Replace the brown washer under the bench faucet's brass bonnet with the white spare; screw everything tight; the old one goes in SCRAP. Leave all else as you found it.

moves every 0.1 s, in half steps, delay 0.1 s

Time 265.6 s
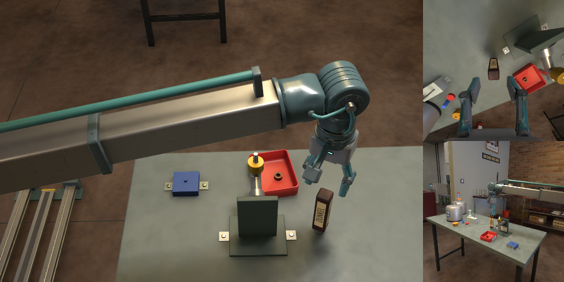C546 R540691402500600500413500549054e515636399

hold
R500518500500502500500
R500536500
R500554500
R500562500
R498562501
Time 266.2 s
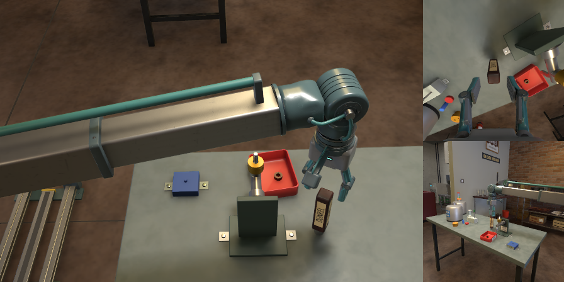C546 R540696402500600500413500550054e515641399

R500562500
R500550500
R500534500
R500520500
hold
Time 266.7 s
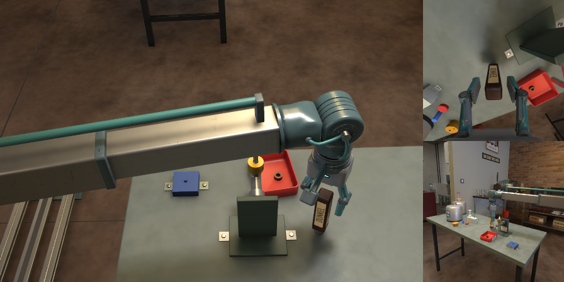C546 R540707402500600500413500550054e515651399

hold
R500500500500500500460
R500500500500500500460
R500500500500500500460
R500500500500500500460
